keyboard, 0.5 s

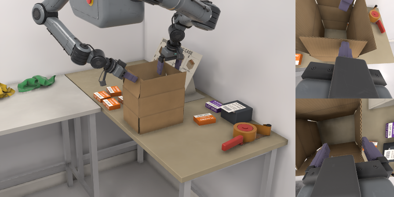R 105 694 1892, -15 96 24, 85 0 52, 94. L -61 707 1797, 77 57 29, 36 0 -93, 0. Base. Camera 972, 0 41 91, 100 -1 0

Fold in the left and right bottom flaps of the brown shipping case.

R> a33 f25 s22 x1 L> d24 f36 w15
